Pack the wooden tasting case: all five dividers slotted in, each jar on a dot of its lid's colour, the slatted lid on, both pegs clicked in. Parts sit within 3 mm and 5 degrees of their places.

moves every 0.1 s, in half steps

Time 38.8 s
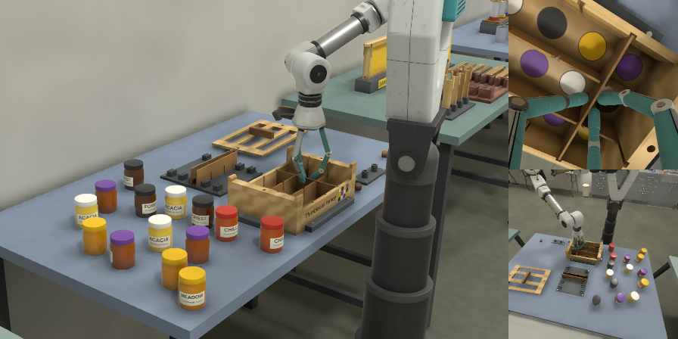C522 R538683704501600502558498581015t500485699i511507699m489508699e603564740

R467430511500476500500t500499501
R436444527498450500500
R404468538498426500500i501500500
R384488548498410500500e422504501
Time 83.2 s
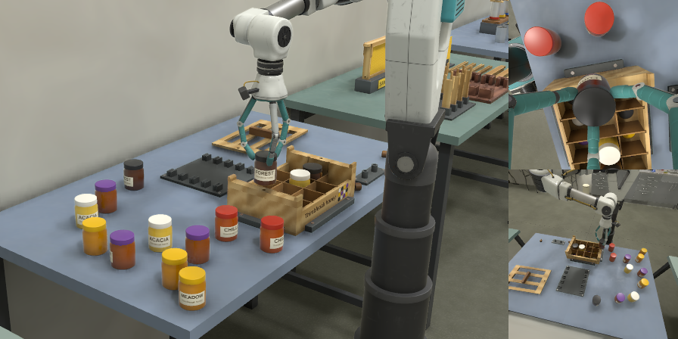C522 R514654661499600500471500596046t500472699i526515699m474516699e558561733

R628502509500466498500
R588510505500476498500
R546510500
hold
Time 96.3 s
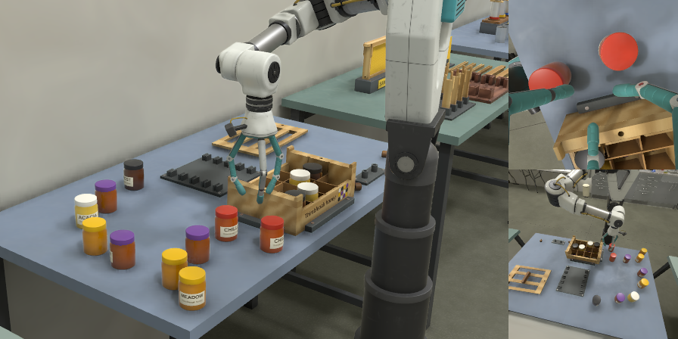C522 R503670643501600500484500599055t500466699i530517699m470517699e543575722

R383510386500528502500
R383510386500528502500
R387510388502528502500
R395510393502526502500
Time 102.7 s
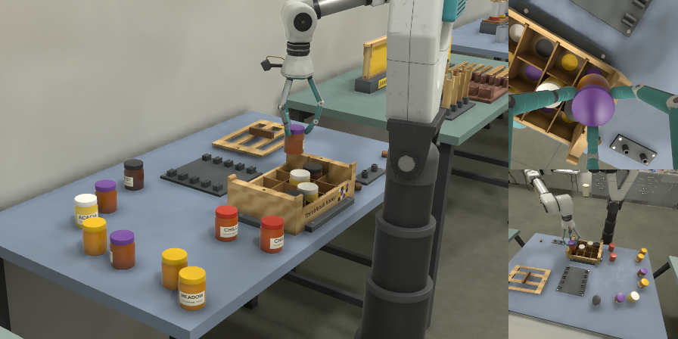C522 R530656718500600500558499582047t500471699i525515699m473515699e612557739

hold
R500498498500500502500
R500504498498500502500
R500518500
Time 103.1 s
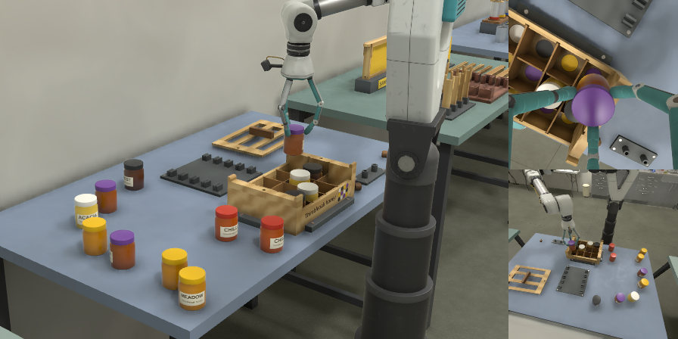C522 R530656718500600500558500582047t500471699i526515699m473515699e612557739

R500542498498500500500
R500566498
R500584496
R502590498e474520502
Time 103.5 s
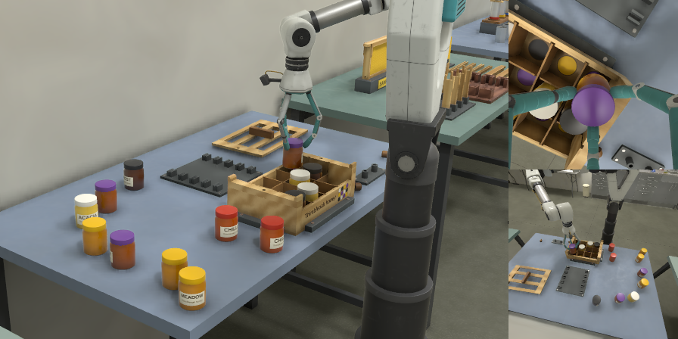C522 R530667718500600499558501582047t500471699i526515699m473515699e610560740

R502582498
R502564496
R502542496
R502524496
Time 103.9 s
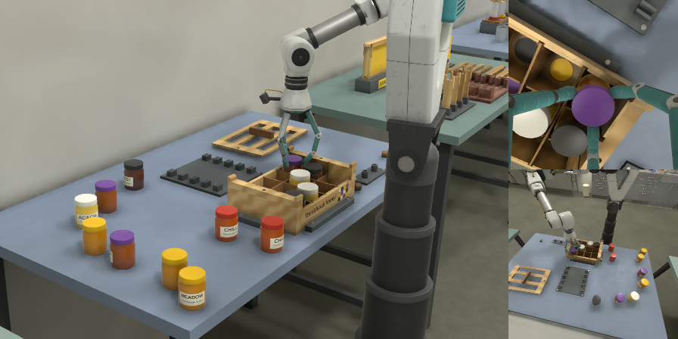C522 R530679718500600499558501582047t500471699i526515699m473515699e605563740

R500510498
R500504498
hold
hold
hold
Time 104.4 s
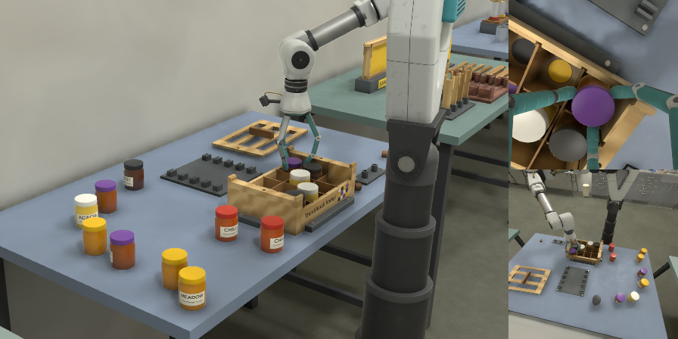C522 R530680718500600499558501582048t500470699i526515699m473515699e605564740

Rt500506498i493496498m508496498
R502496496t500501500i500500501m500500501
Rt500499500i501500500m499501500
R502492496t500499500i501501500m499501500
R502478498t500498500i501501500m498501500
R500458496i501501500m498501500
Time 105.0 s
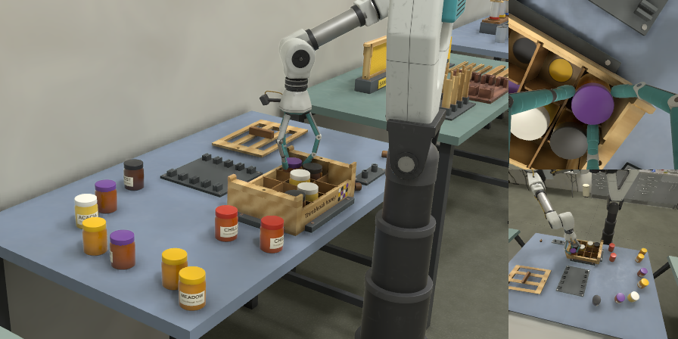C522 R530678718500600499558501582052t500467699i528516699m471516699e605563740

R494438481t500499500m499501500
R481432460
R460448420t500499500i501500500
R443470387
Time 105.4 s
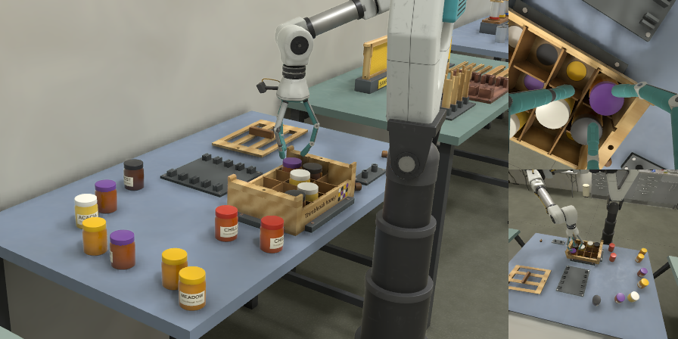C522 R526669711500600499558501582054t500466699i529516699m471517699e605562740

R429490362i501501500
R424498351e374538491
R425504345e361540480
R425504345e358542470
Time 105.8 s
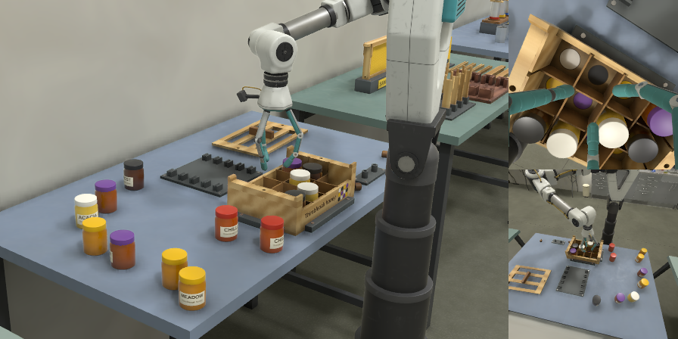C522 R514669687500600499557501582055t500466699i529517699m471517699e584568739

R427504345e355542458
R426504347e358540448
R426502347
R424502347
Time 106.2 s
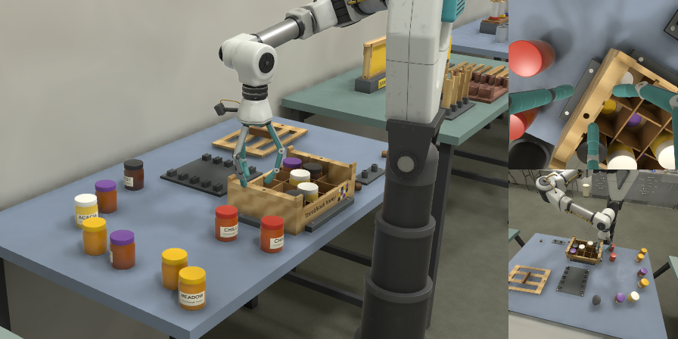C522 R501670662500600500558500582055t500466699i529517699m471517699e559575730

R424504347
R426506347
R426506347
R426504347
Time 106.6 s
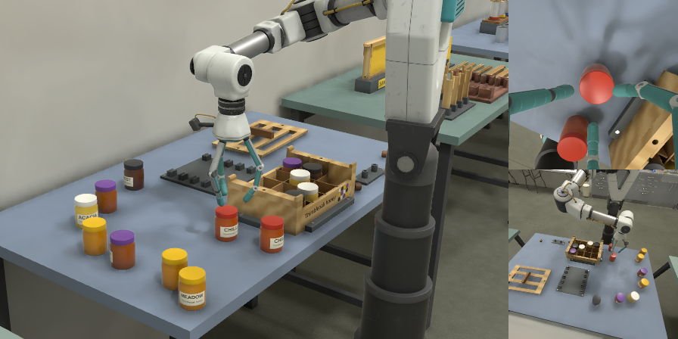C522 R489671638501600500557500582055t500466699i529517699m471517699e537581714

R424504347
R424506347
R426506347
R426506349
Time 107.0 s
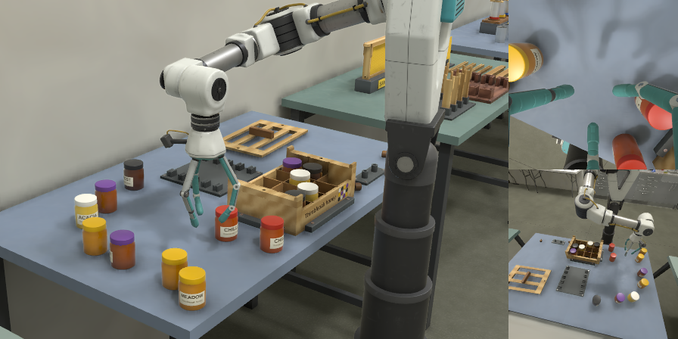C522 R476672613501600500558500582055t500466699i529517699m471517699e520586693

R428506351
R432506358
R445504385
R461502416
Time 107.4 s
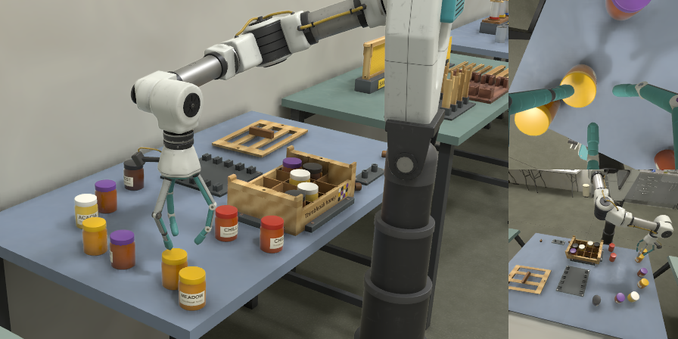C522 R465674591501600500557500582055t500466699i529517699m471517699e510587669

R478500454
R492498479500500502500
hold
hold
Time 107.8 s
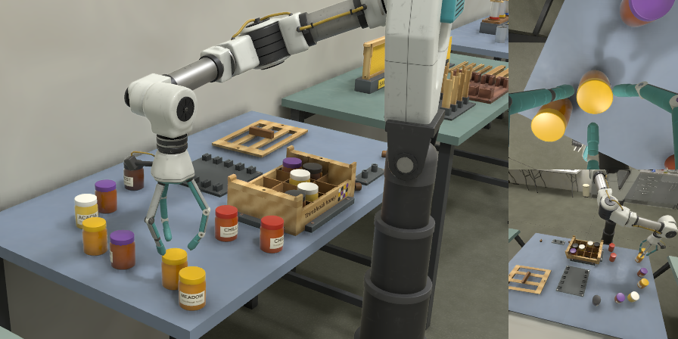C522 R463674587500600500557500582055t500466699i529517699m471517699e508587663

hold
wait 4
R502508500t500497500i503501500m497502500
R502520502
R502532502i502501500
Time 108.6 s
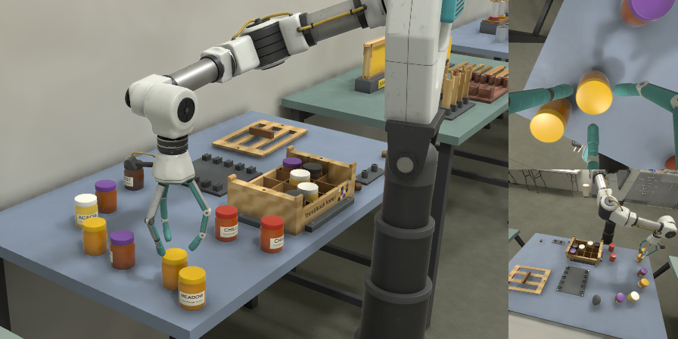C522 R463675587500600500557500582059t500464699i531518699m469518699e509587663

R500538500
R500534498
R500526496
R502514498
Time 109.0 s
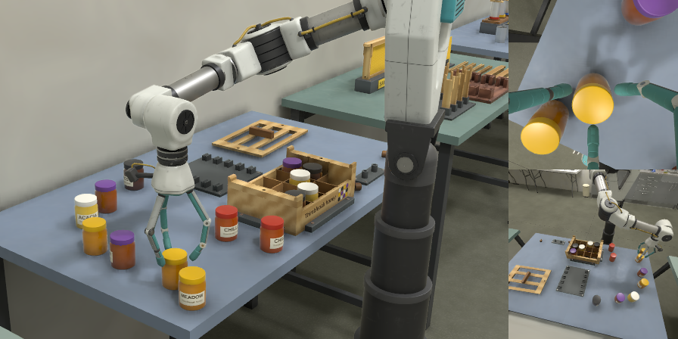C522 R463681588500600500557500582061t500463699i532518699m468518699e510590662

R502506498
hold
hold
hold
Rt500505500i496498500m504498500
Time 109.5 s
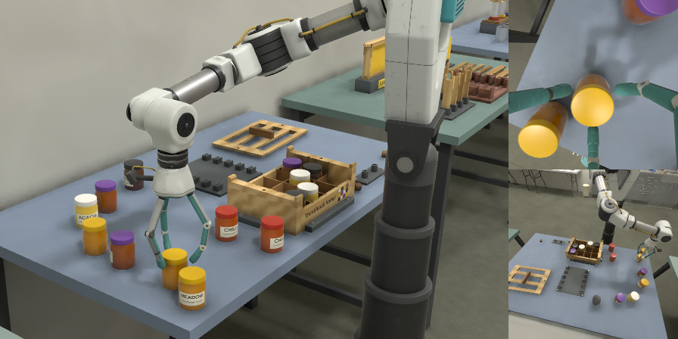C522 R463681588500600500557500582060t500463699i532518699m468518699e510590662

hold
Ri496498500m504498500
Rt500505500i496498500m504498500
Ri496498500m504498500
Rt500499500i496497500m504497500
Rt500503499i496497499m504497499
Rt500508498i491494497m510494497
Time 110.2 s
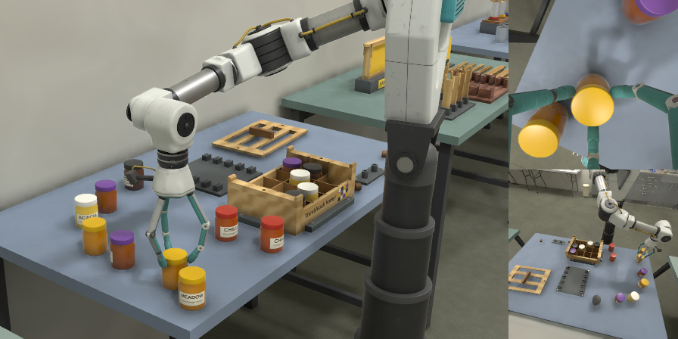C522 R463681588500600500557500582048t500469699i526515699m473515699e510590662

Rt500514497i485492496m515492496
Rt500514497i485492496m515491496
R500490496
R500472498i485491496
R500448496
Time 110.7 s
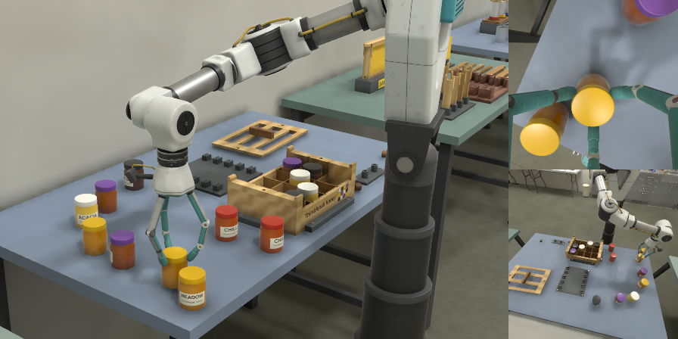C522 R463680587500600500557500582047t500470699i525515699m474516699e510590662

R502424498
R502408500
R504402500
R511404511
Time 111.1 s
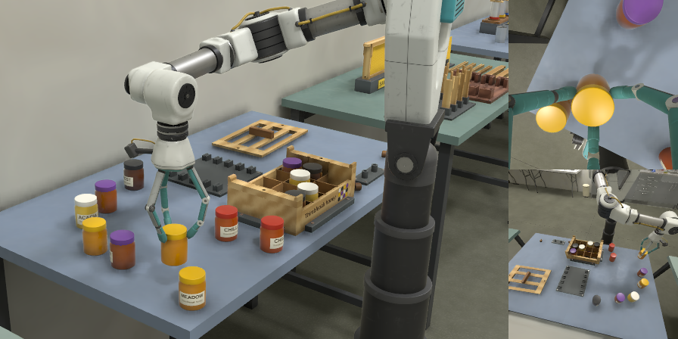C522 R463666588500600500558501582047t500470699i525515699m474516699e508584665

R526412528
R547430556
R571454586
R591476610
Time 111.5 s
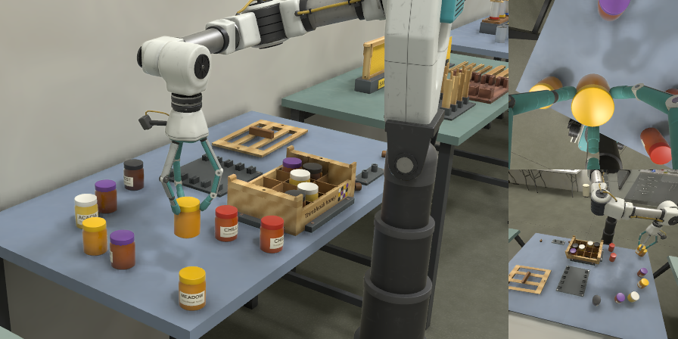C522 R471655597499600499557501582047t500470699i525515699m474516699e509578676

R602490623
R606494625
R608496625502500498500
R606498623
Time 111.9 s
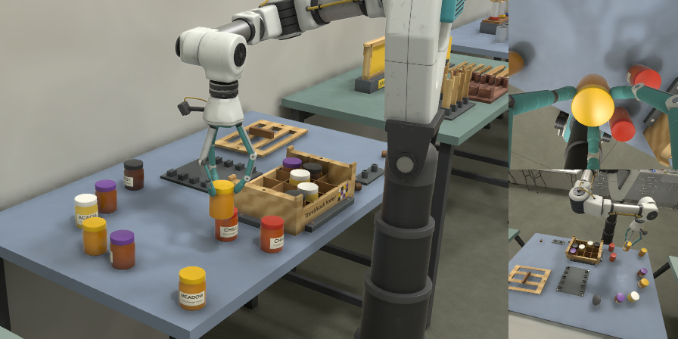C522 R488654619499600499558501582047t500470699i525515699m474516699e521578698

R606498623t500512497m515490495
R604498623
R604498625i486490495
R606498625
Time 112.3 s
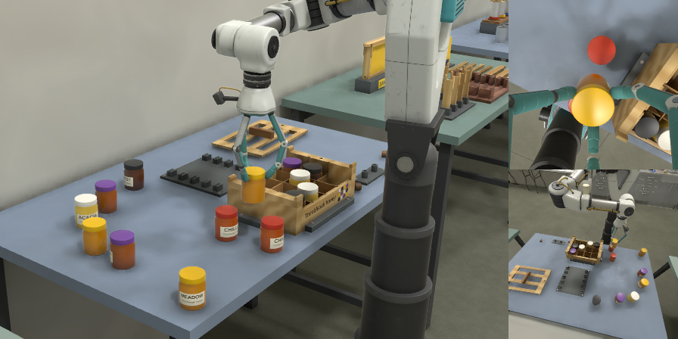C522 R505655640499600500558501582046t500470699i525515699m474515699e539575718

R606498623
R606498623
R606500623
R606500623
